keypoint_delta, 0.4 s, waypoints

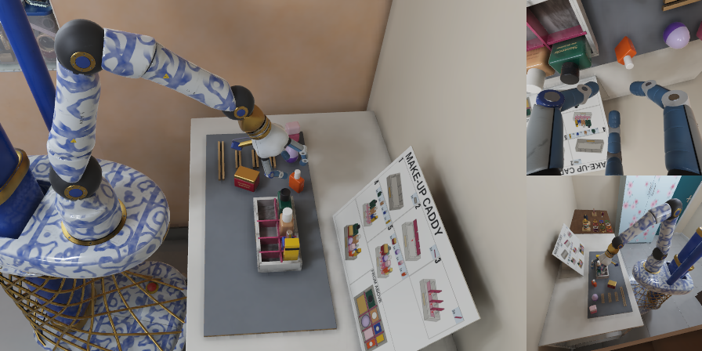R 85 894 814, 51 86 8, 53 -39 76, 48, tips 0 -32 147, 28 16 146, -27 16 147. Base. Camera 1049, 1 76 65, 100 -2 0

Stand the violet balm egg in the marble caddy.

R515510554512495490450523530t500500500i500500500m499500500 B500501500
